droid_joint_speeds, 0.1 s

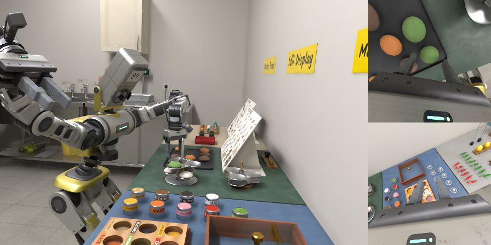R joints 158 69 -92 31 -99 96 -37, 351 -703 380, 83 -7 -56, -9 -100 0, 32. L joints 113 40 -98 125 -71 86 51, 325 113 55, 0 0 -100, -54 -84 0, 66. Torso joints 271. Base. Camera 720 -1134 441, -27 95 -17, 96 28 4

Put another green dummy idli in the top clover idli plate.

[0.00, 0.03, 0.00, 0.05, 0.00, 0.00, 0.02, 0.71, -0.08, -0.01, -0.23, 0.08, -0.22, -0.21, 0.04, 0.40, 0.006, 0.000, 0.000, 0.00]
